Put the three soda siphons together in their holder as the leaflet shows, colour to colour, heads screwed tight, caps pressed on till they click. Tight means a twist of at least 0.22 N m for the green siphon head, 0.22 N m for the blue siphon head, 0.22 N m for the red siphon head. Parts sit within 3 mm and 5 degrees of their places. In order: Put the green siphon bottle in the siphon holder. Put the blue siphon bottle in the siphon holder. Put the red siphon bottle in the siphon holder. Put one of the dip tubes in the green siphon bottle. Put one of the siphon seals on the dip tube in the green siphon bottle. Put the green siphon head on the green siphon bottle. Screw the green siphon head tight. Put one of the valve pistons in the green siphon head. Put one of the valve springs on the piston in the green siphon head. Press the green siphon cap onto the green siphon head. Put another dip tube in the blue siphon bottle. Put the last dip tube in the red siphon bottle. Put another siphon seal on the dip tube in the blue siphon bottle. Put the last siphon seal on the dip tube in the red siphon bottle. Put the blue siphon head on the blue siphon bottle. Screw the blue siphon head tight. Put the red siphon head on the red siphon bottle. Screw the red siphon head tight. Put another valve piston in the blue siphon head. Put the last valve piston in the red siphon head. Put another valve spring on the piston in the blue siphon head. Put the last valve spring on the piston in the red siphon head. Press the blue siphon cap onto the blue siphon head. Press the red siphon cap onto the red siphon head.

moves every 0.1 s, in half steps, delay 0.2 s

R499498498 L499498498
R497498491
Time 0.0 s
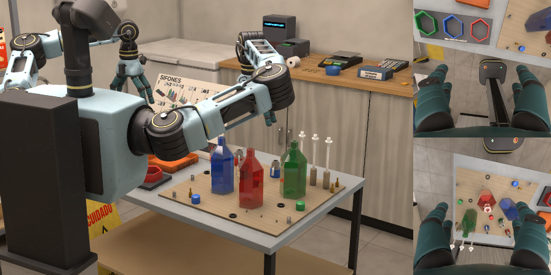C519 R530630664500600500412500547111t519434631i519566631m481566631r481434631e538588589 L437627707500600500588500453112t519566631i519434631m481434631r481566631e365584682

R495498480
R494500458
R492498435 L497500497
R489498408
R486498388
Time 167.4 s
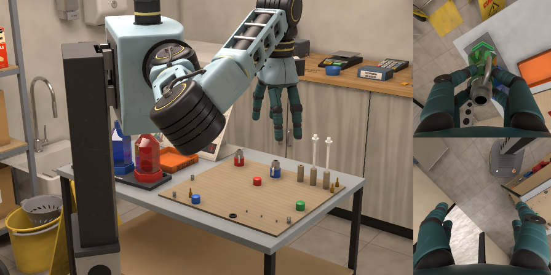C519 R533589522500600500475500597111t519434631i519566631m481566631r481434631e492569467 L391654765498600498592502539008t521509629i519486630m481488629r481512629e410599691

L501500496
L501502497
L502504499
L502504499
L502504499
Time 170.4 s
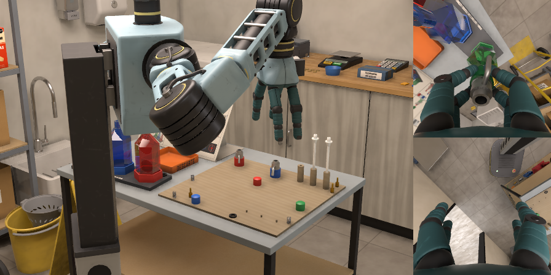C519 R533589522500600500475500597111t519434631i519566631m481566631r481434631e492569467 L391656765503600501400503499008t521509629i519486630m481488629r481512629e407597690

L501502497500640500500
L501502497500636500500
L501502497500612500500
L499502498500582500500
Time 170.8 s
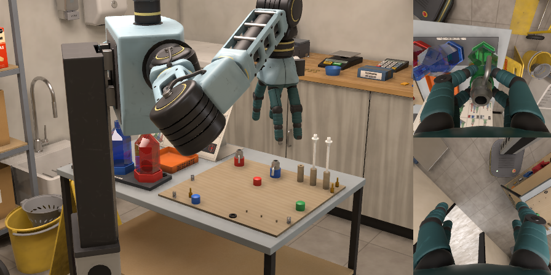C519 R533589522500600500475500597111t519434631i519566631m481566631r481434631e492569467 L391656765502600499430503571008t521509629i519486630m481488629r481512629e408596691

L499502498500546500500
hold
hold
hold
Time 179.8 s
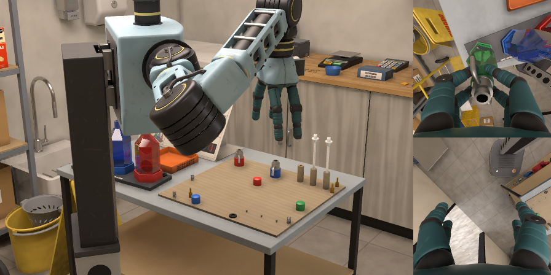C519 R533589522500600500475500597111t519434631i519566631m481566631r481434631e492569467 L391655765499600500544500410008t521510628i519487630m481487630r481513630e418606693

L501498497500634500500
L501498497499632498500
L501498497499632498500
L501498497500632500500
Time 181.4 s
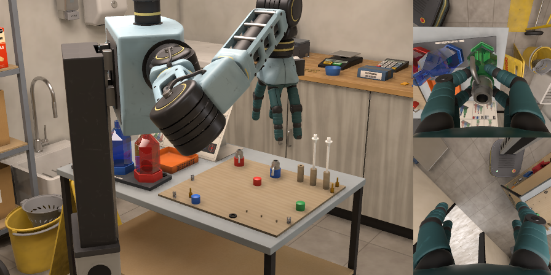C519 R533589522500600500475500597111t519434631i519566631m481566631r481434631e492569467 L391656765501600500424501565007t521510628i519487630m481488630r481513630e408597690

hold
Lr500469481
Lt499490496i500518492m500516493r500483492
Lt500499500i500501500m500501500r500500499
Lt500502500i500498500m500498500r500502500
Lt500504500i500496500m500496500r500503500
Lt499510500i500490500m500490500r500509500
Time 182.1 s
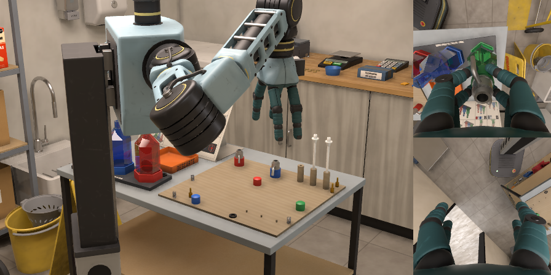C519 R533589522500600500475500597111t519434631i519566631m481566631r481434631e492569467 L391655765501600500425501566012t521513630i519485631m481485631r481516630e408597690

Lt499513501i500488500m500488500r500511500
Lt498513501i500490500m500491500r500511500
Lt498506501i500496500m500496500r500505500
Lt498501500r500501500
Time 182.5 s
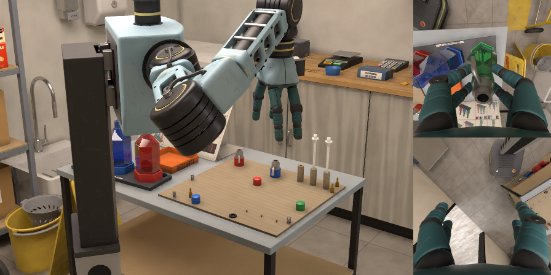C519 R533589522500600500475500597111t519434631i519566631m481566631r481434631e492569467 L391655765500600500425501566035t520526630i519474631m481475631r481526631e408597690

Lt499498500i500501500r500499500
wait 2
L500484500
L500458500
L500438500
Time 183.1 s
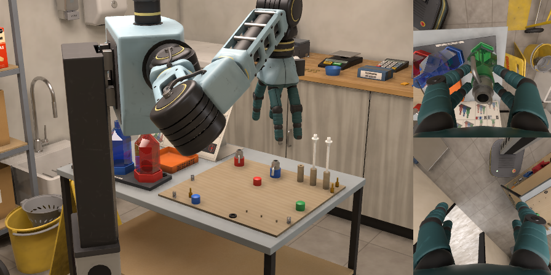C519 R533589522500600500475500597111t519434631i519566631m481566631r481434631e492569467 L391655765501600500425501566036t518526631i519474631m481474631r481527631e408597690

L501432497
L501446497500492500500
L501468497500478500500
L500486500500448500500
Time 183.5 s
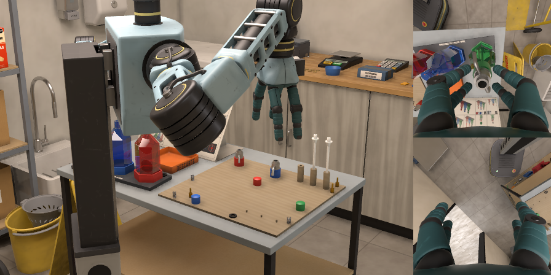C519 R533589522500600500475500597111t519434631i519566631m481566631r481434631e492569467 L391646765500600500425500566036t518526631i519474631m481474631r481527631e406594690

L500498500500412500500
L500500500500382500500
L502500499498366501500
L502498499498362501500
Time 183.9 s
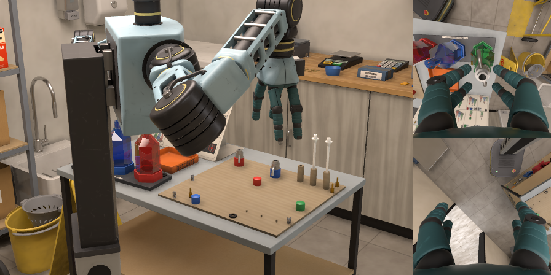C519 R533589522500600500475500597111t519434631i519566631m481566631r481434631e492569467 L391644765500600500408500538036t518526631i519474631m481474631r481527631e406595690

L502498499500360500500
L502498499500360500500
L502500499500360500500
L501500497500360500500
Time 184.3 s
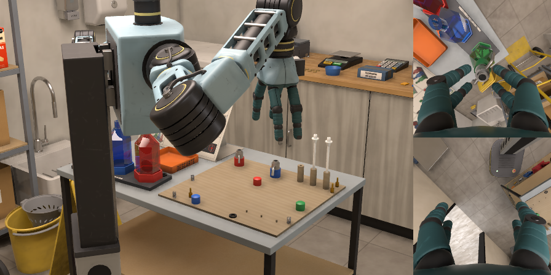C519 R533589522500600500475500597111t519434631i519566631m481566631r481434631e492569467 L391643765500600500408500461036t518526631i519474631m481474631r481527631e409598691

L501500497500362500500
L500498500500360500500
L500498500498360501500
L500500500498360501500
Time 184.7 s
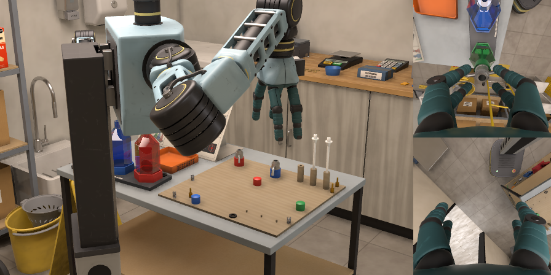C519 R533589522500600500475500597111t519434631i519566631m481566631r481434631e492569467 L391644765500600500455500411036t518526631i519474631m481474631r481527631e411601692

L501500497498362501500
L501500497500362500500
L502498499501360502500
L502498499501360502500
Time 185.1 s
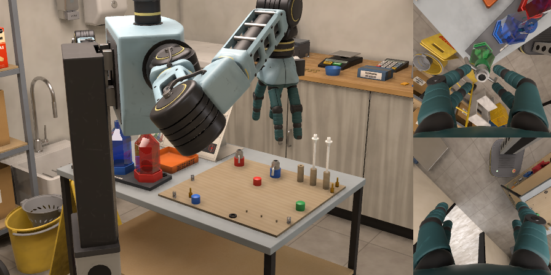C519 R533589522500600500475500597111t519434631i519566631m481566631r481434631e492569467 L391644765501600499542499409036t518526631i519474631m481474631r481527631e417604695

L502498499501360502500
L501500497500360500500
L499500498500360500500
L499500498498362501500
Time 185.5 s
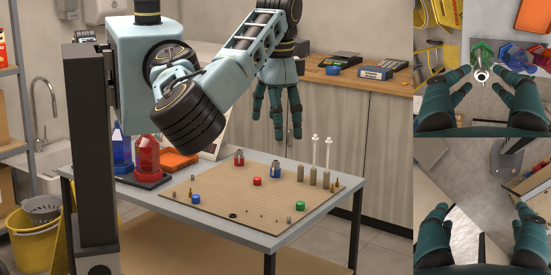C519 R533589522500600500475500597111t519434631i519566631m481566631r481434631e492569467 L391643765500600500595500468036t518526631i519474631m481474631r481527631e422606697

L500498500498362501500
L502498499498360501500
L502498499499360503500
L502498499499376503500
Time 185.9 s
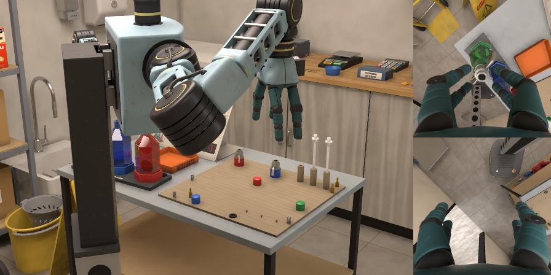C519 R533589522500600500475500597111t519434631i519566631m481566631r481434631e492569467 L391644765501600500589499546036t518526631i519474631m481474631r481527631e427606700

L501500497499404503500
L499506498500440500500
L499520498500470500500
L500536500
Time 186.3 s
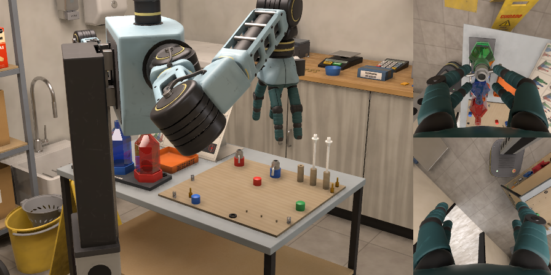C519 R533589522500600500475500597111t519434631i519566631m481566631r481434631e492569467 L391644765500600500541500591036t518526631i519474631m481474631r481527631e431606702

L502554499
L501556497
L501546497
L499528498
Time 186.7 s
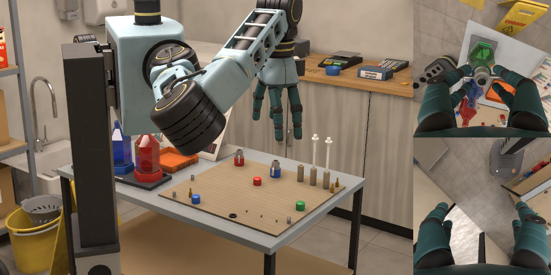C519 R533589522500600500475500597111t519434631i519566631m481566631r481434631e492569467 L391649765501600500533500594036t518526631i519474631m481474631r481527631e431607702

hold
L499504498
hold
hold
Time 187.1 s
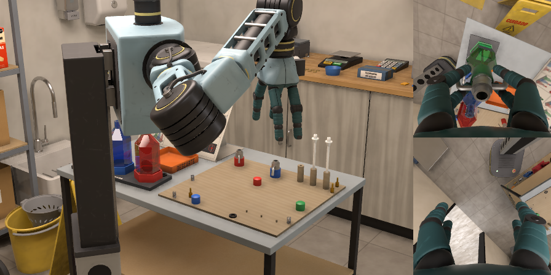C519 R533589522500600500475500597111t519434631i519566631m481566631r481434631e492569467 L391655765500600500533500594036t518526631i519474631m481474631r481527631e432608701

hold
Lt500496500i500505500m500504500r500496500
hold
Lt500496500i500505500
Lt500496500i500505500m500504500r500496500
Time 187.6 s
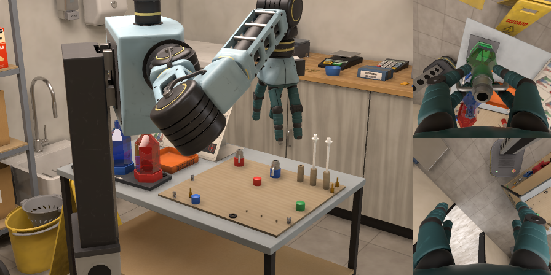C519 R533589522500600500475500597111t519434631i519566631m481566631r481434631e492569467 L391655764500600500533500594034t518525631i519475631m481474631r481526631e432608701

Lt500496500i500505500m500504500r500496500
Lt500496500i500505500
Lt500496500i500505500m500504500r500496500
Lt500501500i500499500
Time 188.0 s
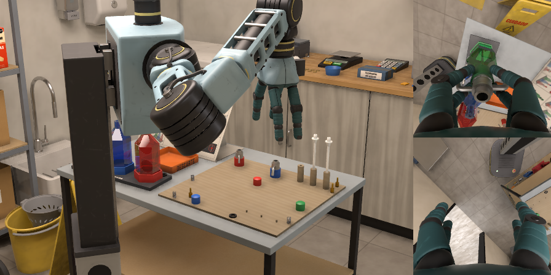C519 R533589522500600500475500597111t519434631i519566631m481566631r481434631e492569467 L391655764500600500533500594022t518519631i519481631m481480631r481521631e432608701

Li500499500m500504501r500496501
Lm500504501r500496501
Lm500504500r500496500
Lt500499500i500502499m500502499r500498499
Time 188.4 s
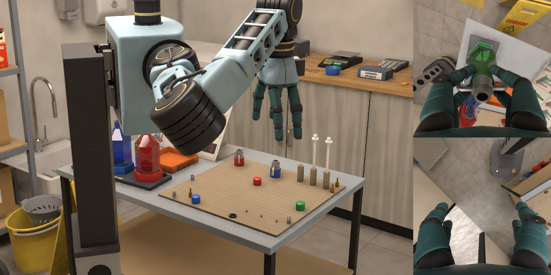C519 R533589522500600500475500597111t519434631i519566631m481566631r481434631e492569467 L391655765500600500533500594023t518520631i519481631m481484631r481517631e432608701

Lt500489497i500518493m500516493r500483493
Lt500479491i500532483m500531483r500469483
Lt500477489i500535480m500534479r500466479
Lt500480490i500532482m500531481r500469481
L500498500500508500500
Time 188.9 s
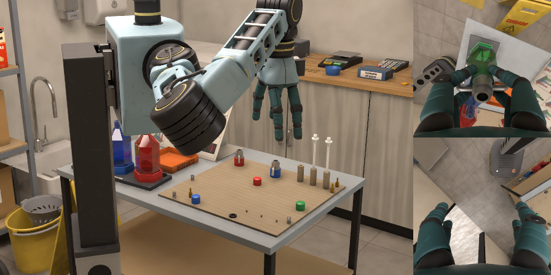C519 R533589522500600500475500597111t519434631i519566631m481566631r481434631e492569467 L391655764500600500533500594015t519516630i519485630m481488630r481513630e432608701

L500498500500522500500t499481491
L500500500500552500500
L499500498502588499500
L499500498502618499500
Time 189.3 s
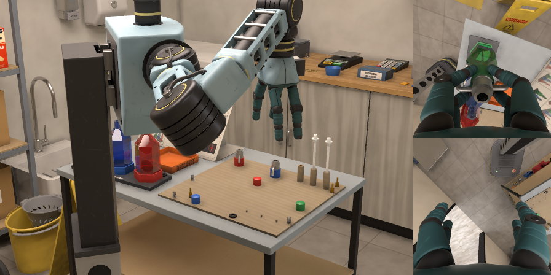C519 R533589522500600500475500597111t519434631i519566631m481566631r481434631e492569467 L391655765500600499543500590014t519516629i519485630m481488630r481513630e431608701

L499500498502634499500t499479489i500535477m500533477r500466477
L502500499502640499500t499476487i500539473m500537473r500462473
L502500499502640499500t499473485i500542469m500540469r500459469
L502500499500640500500r500460469
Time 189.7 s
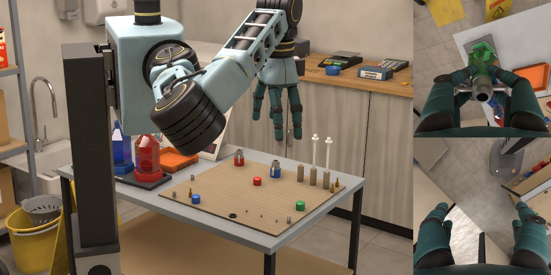C519 R533589522500600500475500597111t519434631i519566631m481566631r481434631e492569467 L391656764500600500587500549014t519515629i519485630m481488630r481513630e428609699

L500500500500640500500m500539470
L500500500499640498500m500538471
L500500500499640498500
L501500497499640498500
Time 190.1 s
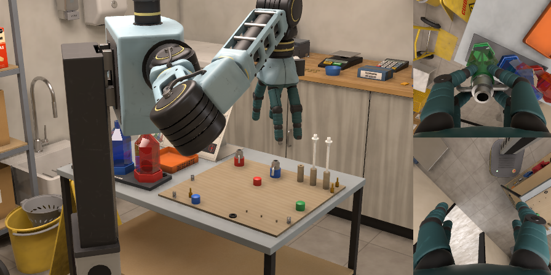C519 R533589522500600500475500597111t519434631i519566631m481566631r481434631e492569468 L391656765499600500592500461014t520515629i519485630m481490629r481512630e423608696

L501500497499640498500
L501500497499640498500m500535473r500464473
L501500497499640498500
L501500497499640498500m501532475
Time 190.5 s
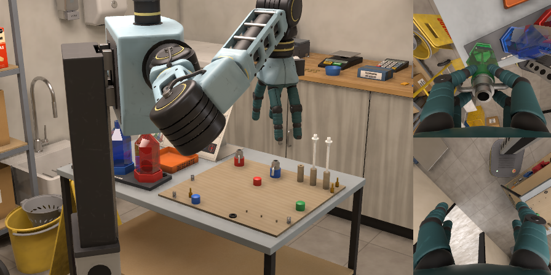C519 R533589522500600500475500597111t519434631i519566631m481566631r481434631e492569468 L391656765500600500536500407014t521515629i519485630m481493628r481509629e419607694

L501500497500640500500
L502500499500640500500
L501500497500640500500
L501498497499640498500i501542468m501532475r501466474
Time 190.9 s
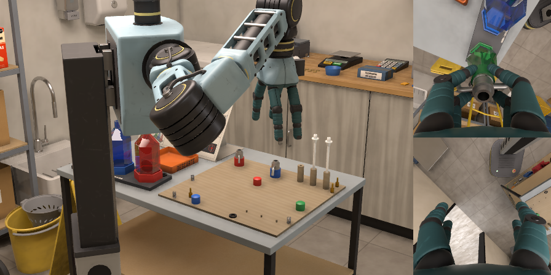C519 R533589522500600500475500597111t519434631i519566631m481566631r481434631e492569467 L391656765500600500457500410014t521515629i519485630m481493628r481509629e415605692

L501498497500640500500
L501500497500640500500
L501500497500640500500
L501498497500640500500t497473484i501542468m501532475r501466474
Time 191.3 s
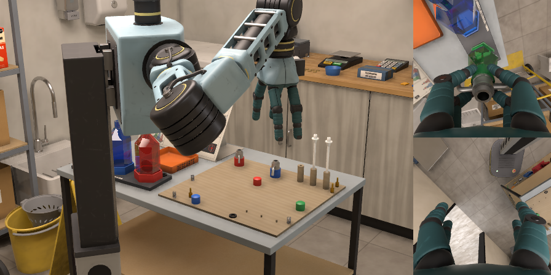C519 R533589522500600500475500597111t519434631i519566631m481566631r481434631e492569467 L391656765500600500405500468014t521515629i519485630m481493628r481509629e411602691

L499498498500640500500i501542468m501532475r501466474
L499498498500624500500i501542467m501532475r501466474
L499498498500596500500i501542467m502532475r502466474
L499498498500562500500i501542467m502532475r502466474
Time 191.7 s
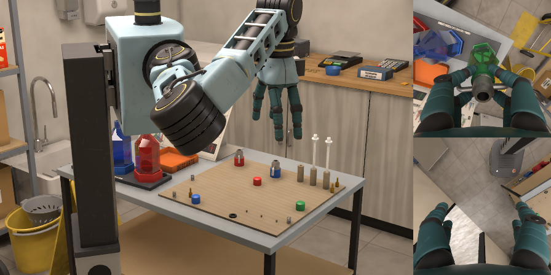C519 R533589522500600500475500597111t519434631i519566631m481566631r481434631e492569467 L391656765500600500411501545014t521515629i519485630m481493628r481509629e409599691

Li502542467m502532475r502466474
Lt497475486i502540471m502529479r502469478
L501498497501504502500t497480490i502534478m502522486r502475485
Lt497481491i502533480m502521487r502477486
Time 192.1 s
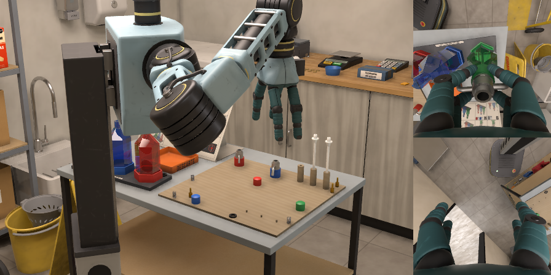C519 R533589522500600500475500597111t519434631i519566631m481566631r481434631e492569467 L391656765501600499426501567014t521515629i519485630m481493628r481509629e408598691

Li502533480m502521488r502477487
Li502533480m503521488r502477487
Lt498485493i502526486m502516491r502482490
Lt499495498i501509496m501506497r501494497
Lt500501500i500499500m500499500r500501500
Lt500503500i500497500m500497500r500503500
Lt500504500i500495500m500495500r500504500
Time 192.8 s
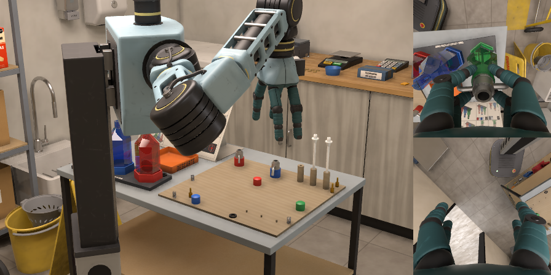C519 R533589522500600500475500597111t519434631i519566631m481566631r481434631e492569467 L391656765500600500426500568018t521517629i519484630m481492629r481511629e408598690

Lt499509501i500491500m500484501r500514501
Lt499510501i500491500m500480501r500517501
Lt497510501i500494500m500486501r500518501
L500494500t498501501i500498501m500494501r500510501
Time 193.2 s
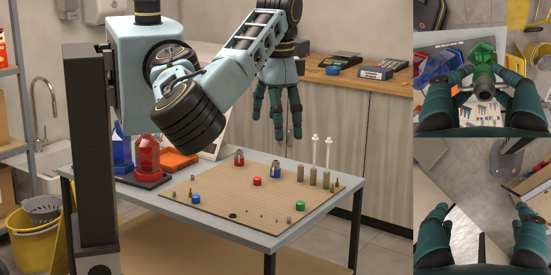C519 R533589522500600500475500597111t519434631i519566631m481566631r481434631e492569467 L391656765500600500426500568034t520526630i519476630m481479630r481521630e408598690

L500472500t499497500m500500501r500501501
L500446500t500496500r500497501
L502434499i500501500
L501438497500496500500
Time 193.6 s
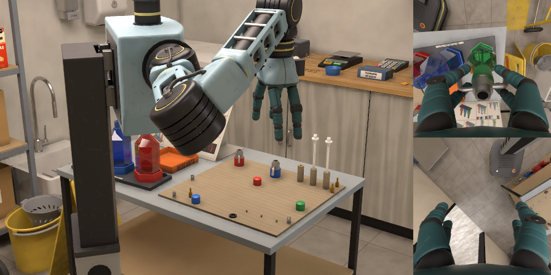C519 R533589522500600500475500597111t519434631i519566631m481566631r481434631e492569467 L391654765500600500426500568038t519527631i519473631m481473631r481529631e408598690

L501458497499484498500
L500478500499464498500
L500492500500430500500
L500498500500398500500
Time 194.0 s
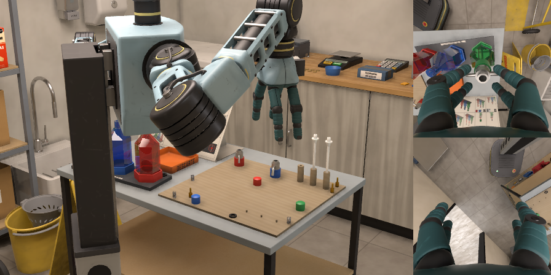C519 R533589522500600500475500597111t519434631i519566631m481566631r481434631e492569467 L391644764500600500421500562036t519526631i519474631m481474631r481527631e406595690

L502498499500376500500
L501500497500368500500
L502500499500366500500
L502500499498364501500
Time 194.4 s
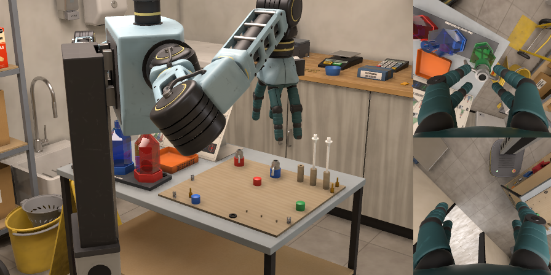C519 R533589522500600500475500597111t519434631i519566631m481566631r481434631e492569467 L391644765500600500400500503036t519526631i519474631m481474631r481526631e408597690

L502500499498364501500
L500498500500364500500
L499498498500364500500
L499498498500364500500
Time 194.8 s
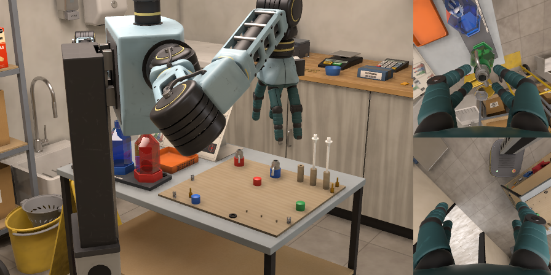C519 R533589522500600500475500597111t519434631i519566631m481566631r481434631e492569467 L391644765500600500421500439036t519526631i519474631m481474631r481526631e410599692

L501500497500364500500
L502500499500364500500
L502500499500366500500
L502498499498366501500
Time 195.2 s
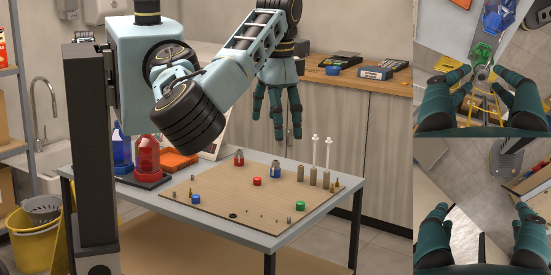C519 R533589522500600500475500597111t519434631i519566631m481566631r481434631e492569467 L391644765501600500496500400036t519526631i519474631m481474631r481526631e414603693

L501498497498364501500
L500498500499364503500
L502500499501364502500
L502500499501364502500
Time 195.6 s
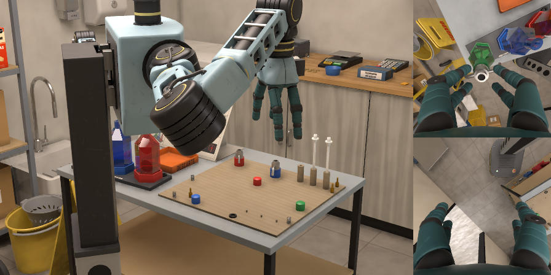C519 R533589522500600500475500597111t519434631i519566631m481566631r481434631e492569467 L391644765501600500568499427036t519526631i519474631m481474631r481526631e419605695

L501500497500364500500
L499498498500364500500
L499498498500364500500
L500498500499370503500
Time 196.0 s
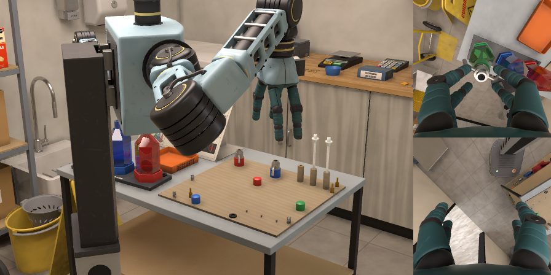C519 R533589522500600500475500597111t519434631i519566631m481566631r481434631e492569467 L391644765501600500600499496036t519526631i519474631m481474631r481526631e424606698

L502500499498394501500
L502502499498422501500
L501512497500456500500
L499526498
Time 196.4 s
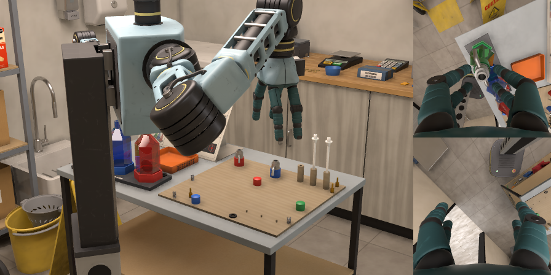C519 R533589522500600500475500597111t519434631i519566631m481566631r481434631e492569467 L391644765501600500585500553036t519526631i519474631m481474631r481526631e427606700

L499546498
L500556500
L501552497
L501538497501500502500
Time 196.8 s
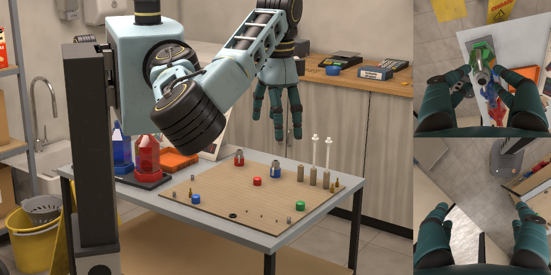C519 R533589522500600500475500597111t519434631i519566631m481566631r481434631e492569467 L391651765501600500576500565036t519526631i519474631m481474631r481526631e429608700

L501520497
hold
hold
hold
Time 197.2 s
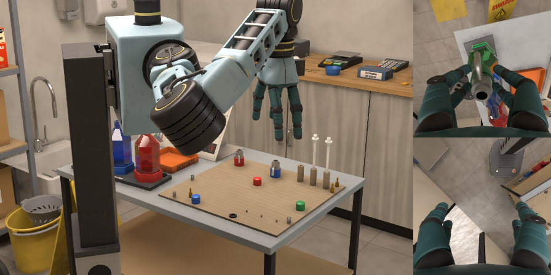C519 R533589522500600500475500597111t519434631i519566631m481566631r481434631e492569467 L391656765500600500576500565036t519526631i519474631m481474631r481526631e429609699

Lt500495500i500505500m500505500r500495500
L500500500
Li500505500m500505500r500495500
Lt500495500i500505500m500505500r500495500
Li500505500m500505500r500495500
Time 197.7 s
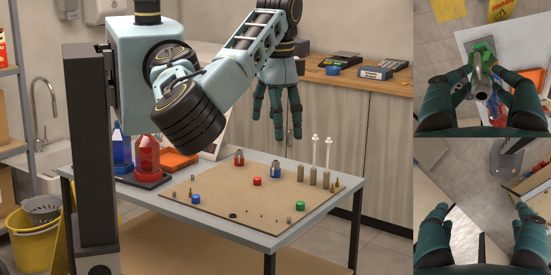C519 R533589522500600500475500597111t519434631i519566631m481566631r481434631e492569467 L391656765500600500576500565028t519522631i519478631m481478631r481523631e429609699

Lt500496500i500505500m500505500r500495500
Li500501500m500505500r500495500
Lt500501500m500505500r500495500
Lt500499499i500503499m500501499r500498499
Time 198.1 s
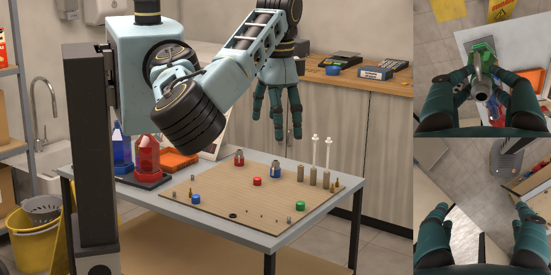C519 R533589522500600500475500597111t519434631i519566631m481566631r481434631e492569467 L391656765500600500576500565021t519519631i519481632m481483631r481517631e429609699

Lt500487495i500522491m500519492r500481492
Lt500477490i500535482m500532482r500468482
Lt500477489i500535480m500532481r500468481
L499498498500502500500m500529482
L499498498500516500500m500528483
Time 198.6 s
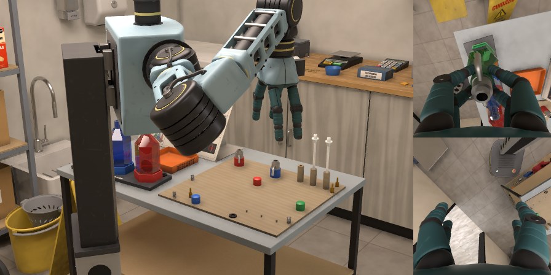C519 R533589522500600500475500597111t519434631i519566631m481566631r481434631e492569467 L391656765500600500576500565016t519516630i519484631m481487630r481513630e429609699

L499498498500534500500
L501500497500568500500
L502500499500598500500
L502500499499618498500t498479490i500536478m500529482r500470481
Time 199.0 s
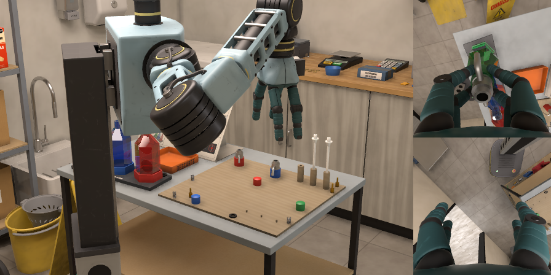C519 R533589522500600500475500597111t519434631i519566631m481566631r481434631e492569467 L391656765500600500581500559015t520515629i519484631m481489630r481512630e429609699

L499500498499626498500t498476487i500539473m500533477r500466477
L499500498499628498500t498473485i500542469m500536473r500463473
L499500498499630498500t498472484i500543467m500537471r500462471
L502498499499630498500
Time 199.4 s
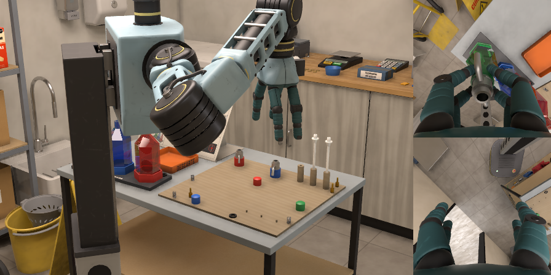C519 R533589522500600500475500597111t519434631i519566631m481566631r481434631e492569468 L391656765500600500600500493014t520515629i519484630m481489629r481511630e425609697

L502498499499630498500i500543468m500536472
L501498497499630498500
L501498497500630500500
L501498497500628500500
